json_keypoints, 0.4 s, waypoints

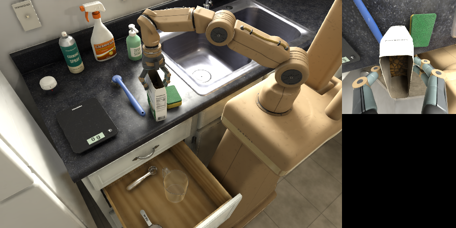R 328 -306 608, 4 15 -99, -97 26 0, 55, tips 0 -35 122, 10 34 123, -10 34 123. Camera 656 240 1224, -37 -51 -78, -82 58 1
{"arm": {"points": [322.9, -324.6, 726.7, 363.9, -315.6, 608.2, 291.7, -296.5, 608.2], "thumb": [0.0, -35.4, 122.2], "index": [9.7, 33.8, 123.0], "middle": [-9.7, 33.7, 122.9]}}

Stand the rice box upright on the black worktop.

{"arm": {"points": [326.9, -312.0, 759.0, 374.6, -304.9, 640.6, 288.9, -282.2, 640.6], "thumb": [0.0, -43.4, 122.3], "index": [9.7, 42.4, 123.1], "middle": [-9.7, 42.6, 123.0]}}
